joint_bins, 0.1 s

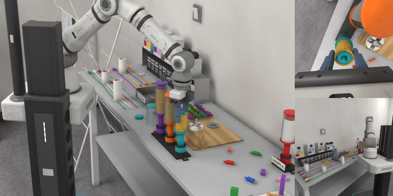R joints 116 43 83 0 54 -1, -214 -560 165, 1 0 -100, 90 -44 1, 45. Torso joints 518. Base. Camera -1940 -694 919, 92 14 -36, 15 -99 0

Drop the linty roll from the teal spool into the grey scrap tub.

128 128 128 128 129 128 98 128 128 128 128
